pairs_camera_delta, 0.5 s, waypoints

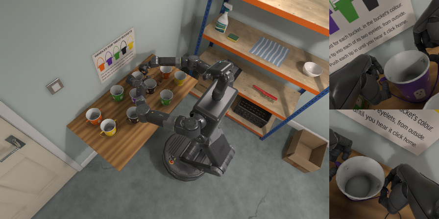R -197 -318 1666, -18 62 76, -74 -59 30, 0, tips 17 36 106, 19 54 109, 7 45 62, -11 43 56, -22 42 51. L -282 -244 1613, -20 12 97, 68 73 5, 11, tips 17 -29 106, 17 -66 108, 6 -43 74, -10 -41 65, -22 -40 58. Base. Camera 2143, 7 -52 -85

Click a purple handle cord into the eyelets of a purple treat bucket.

R: position x=+1 y=-1 z=+1 rotation rx=+0.0 ry=-0.1 rz=-0.1 thumb thumb_x=+2 thumb_y=+13 thumb_z=-7 index index_x=+3 index_y=-13 index_z=-9 ring ring_x=+0 ring_y=+0 ring_z=+0 little little_x=+0 little_y=+0 little_z=+0 | L: position x=-1 y=+1 z=-1 rotation rx=+0.0 ry=+0.1 rz=+0.1 grip=-1 thumb thumb_x=+0 thumb_y=+0 thumb_z=+0 index index_x=+0 index_y=+1 index_z=+0 middle middle_x=+0 middle_y=+0 middle_z=+0 ring ring_x=+0 ring_y=+1 ring_z=+1 little little_x=+1 little_y=+0 little_z=+2 | base forward=+0 left=+0 turn_left=+0.0
